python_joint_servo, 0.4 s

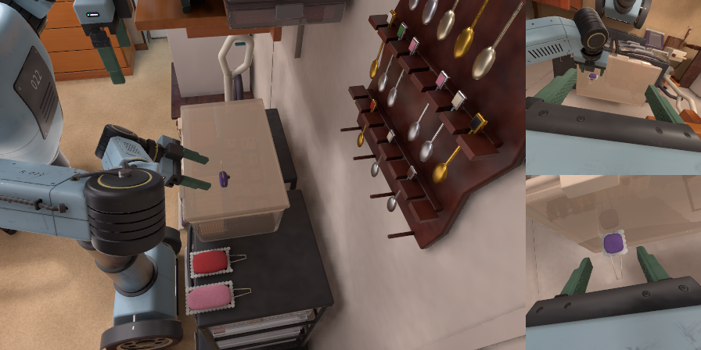R joints 96 25 -124 136 -157 93 -56, 404 -101 237, 79 -1 -61, 0 100 -1, 72. L joints 129 10 -86 98 129 -94 91, 291 -30 520, 0 0 -100, 0 100 0, 110. Torso joints 537. Camera 454 -597 866, 12 59 -80, 99 -17 2
right.servo_j([1.667, 0.438, -2.158, 2.379, -2.732, 1.616, -0.985])
right.gripper.move(0.072)
left.servo_j([2.247, 0.174, -1.508, 1.706, 2.256, -1.642, 1.582])
left.gripper.move(0.110)
torso.move(0.537)

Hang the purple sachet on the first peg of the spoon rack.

right.servo_j([1.634, 0.435, -2.183, 2.250, -2.777, 1.508, -1.012])
